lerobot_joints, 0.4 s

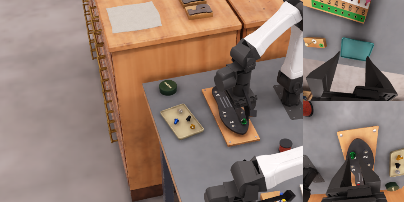R joints 20 -6 124 63 93 102, 277 -187 839, 0 -6 -100, 99 13 -1, 25. L joints -1 24 78 77 88 2, 396 295 889, 1 -4 -100, -4 100 -4, 75. Camera 725 1032 2048, -8 -75 -66, -99 16 -6
{"right_j1.pos": 19.6, "right_j2.pos": -5.8, "right_j3.pos": 123.8, "right_j4.pos": 63.0, "right_j5.pos": 93.2, "right_j6.pos": 102.3, "right_grip.pos": 34, "left_j1.pos": -0.5, "left_j2.pos": 23.9, "left_j3.pos": 78.4, "left_j4.pos": 77.4, "left_j5.pos": 87.7, "left_j6.pos": 1.9, "left_grip.pos": 100}

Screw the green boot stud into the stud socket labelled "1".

{"right_j1.pos": 19.5, "right_j2.pos": 0.2, "right_j3.pos": 119.8, "right_j4.pos": 60.1, "right_j5.pos": 91.8, "right_j6.pos": 59.3, "right_grip.pos": 33, "left_j1.pos": -0.5, "left_j2.pos": 23.9, "left_j3.pos": 78.4, "left_j4.pos": 77.4, "left_j5.pos": 87.7, "left_j6.pos": 1.9, "left_grip.pos": 100}
